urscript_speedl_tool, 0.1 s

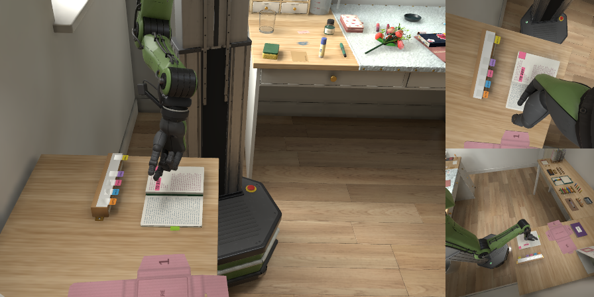R -143 715 856, -32 55 -77, 19 84 51, 12, tips 15 28 125, 15 66 125, 6 44 74, -10 40 66. Base. Camera 827, 2 60 80, 100 -3 0

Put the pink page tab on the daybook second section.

speedl(in_tool([0.077, 0.051, 0.033, -0.18, 0.91, 0.68]), a=5)
rq_move(224)
set_thumb([0.000, 0.000, 0.000])
set_index([0.000, 0.000, 0.000])
set_middle([0.000, 0.000, 0.000])
set_ring([0.000, 0.000, 0.000])
set_base([0.000, 0.000, 0.00])
